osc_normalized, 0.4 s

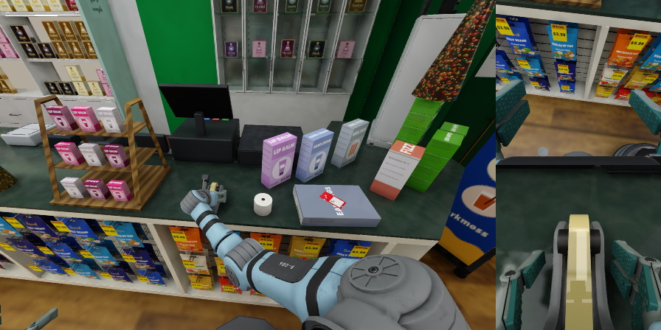R 625 -311 31, 56 -56 -62, -71 -71 0, 83. L 527 234 72, 62 -53 -58, -62 -78 5, 120. Camera 88 -56 596, 63 -52 -58, -64 -77 0

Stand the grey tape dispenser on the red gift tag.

[0.000, 0.000, 0.000, 0.000, 0.000, 0.000, 0.18, 0.000, 0.000, 0.000, 0.000, 0.000, 0.000, -1.00]
